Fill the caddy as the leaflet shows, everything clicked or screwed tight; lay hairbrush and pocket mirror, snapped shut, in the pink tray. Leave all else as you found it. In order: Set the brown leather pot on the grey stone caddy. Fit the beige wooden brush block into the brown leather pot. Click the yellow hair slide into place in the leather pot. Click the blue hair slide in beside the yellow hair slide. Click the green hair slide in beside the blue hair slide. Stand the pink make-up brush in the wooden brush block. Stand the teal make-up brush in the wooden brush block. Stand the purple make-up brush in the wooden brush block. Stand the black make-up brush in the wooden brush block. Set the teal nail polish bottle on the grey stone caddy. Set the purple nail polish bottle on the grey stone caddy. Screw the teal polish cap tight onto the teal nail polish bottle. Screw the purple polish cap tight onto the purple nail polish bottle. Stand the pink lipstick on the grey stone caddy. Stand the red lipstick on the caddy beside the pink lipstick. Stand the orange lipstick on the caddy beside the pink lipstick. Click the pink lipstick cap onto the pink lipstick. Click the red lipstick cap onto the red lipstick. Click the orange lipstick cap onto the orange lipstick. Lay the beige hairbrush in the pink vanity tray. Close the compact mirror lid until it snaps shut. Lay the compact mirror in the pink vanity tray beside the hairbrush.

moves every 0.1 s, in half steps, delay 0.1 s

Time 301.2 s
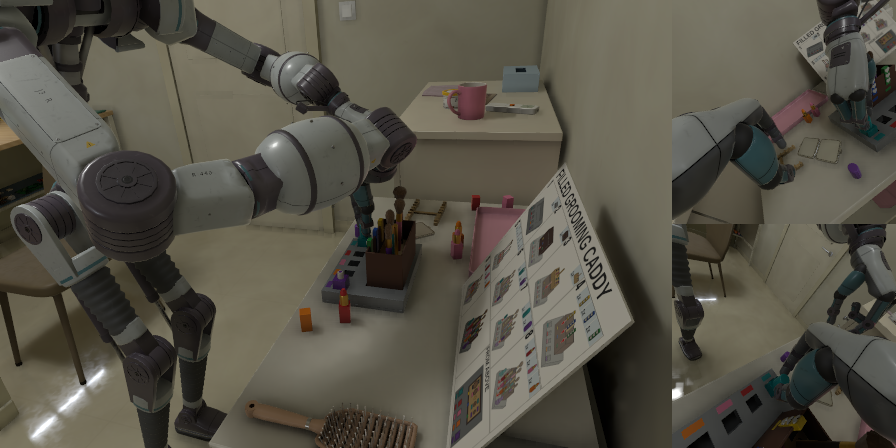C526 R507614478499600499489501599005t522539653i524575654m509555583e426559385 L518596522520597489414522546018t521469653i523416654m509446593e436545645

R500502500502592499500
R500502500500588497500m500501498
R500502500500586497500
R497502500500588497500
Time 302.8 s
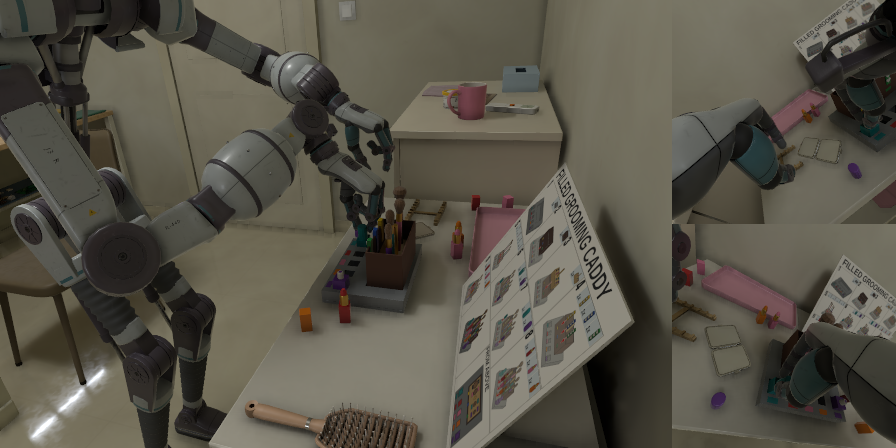C526 R507613477501600502586500448000t522543652i524572654m509556578e405592412 L518596522520597489414522546018t521469653i523416654m509446593e436545645

hold
Rt501506498i501493498
Rt500503499i500497499
Rt500499500i500500499
Ri500501500
Rt500499500i500501500
Rt500499500i500501500
R499502498t500498500i500502500
Rt500495500i499504500
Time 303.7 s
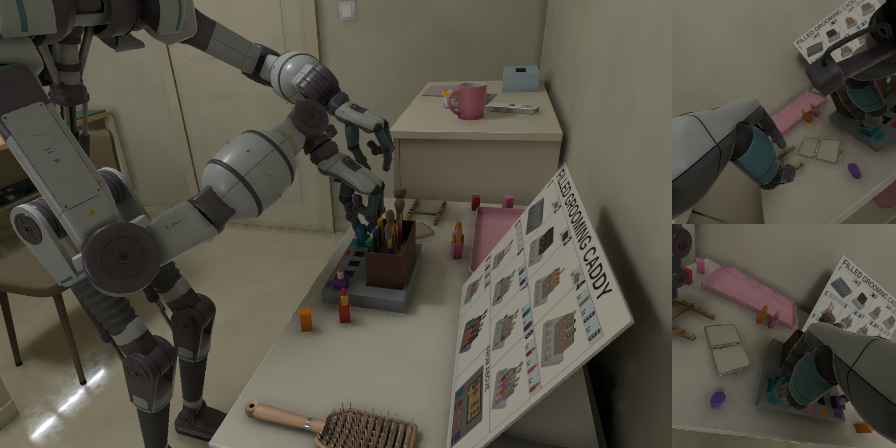C526 R507614477501600501586500448003t522541652i524574654m509556578e405592412 L518596522520597489414522546018t521469653i523416654m509446593e436545645

Rt500496500i499504500
Rt500499500i499503500
Ri500501500
Ri500499500
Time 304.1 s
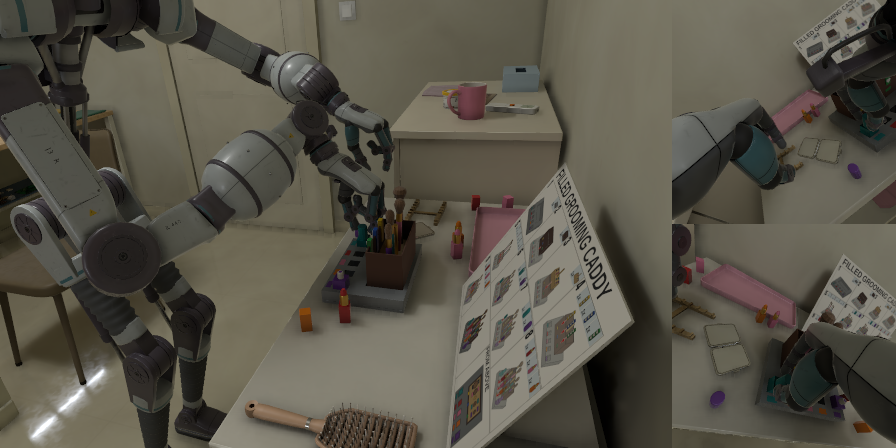C526 R507614477500600501586500448009t522537652i523578654m509556578e405592412 L518596521520597489414522546018t521469653i523416654m509446593e436545645

Rt500499500i500501500m500498504
Rm500500502
Rm500500502
Rt500499501i500501501m500500506
